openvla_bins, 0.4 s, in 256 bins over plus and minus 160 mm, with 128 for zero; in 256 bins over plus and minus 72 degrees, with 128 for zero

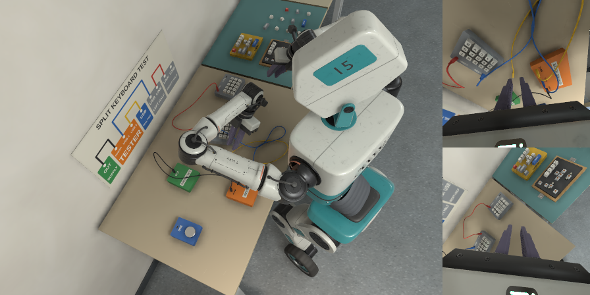R 213 -304 1334, -31 21 93, 95 -1 31, 24. L 45 -13 1297, -24 67 70, 68 63 -37, 21. Base. Camera 2017, -14 -48 -87

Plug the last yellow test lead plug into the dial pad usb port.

165 61 157 135 138 109 47 119 144 156 112 125 151 41 128 128 128
